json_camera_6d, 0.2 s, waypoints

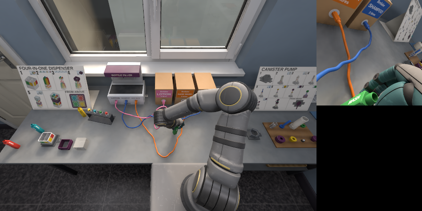R 106 130 781, 1 61 79, 92 -31 23, 17, tips 12 24 104, 20 53 106, 5 54 105. Base. Head 0 52. Camera 773, 0 -62 -79
{"arm": {"position": [0.106, 0.130, 0.781], "rotation": [-0.382, -0.729, 0.568, 0.924, -0.306, 0.229], "gripper": 0.017, "thumb": [0.012, 0.024, 0.104], "index": [0.020, 0.053, 0.106], "middle": [0.005, 0.054, 0.105]}, "base": [0.000, 0.000, 0.000], "head": [0.001, 0.908]}

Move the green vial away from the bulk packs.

{"arm": {"position": [0.106, 0.135, 0.787], "rotation": [-0.383, -0.730, 0.566, 0.924, -0.306, 0.231], "gripper": 0.003, "thumb": [0.014, 0.036, 0.101], "index": [0.019, 0.045, 0.104], "middle": [0.005, 0.050, 0.103]}, "base": [0.000, 0.000, 0.000], "head": [0.002, 0.908]}
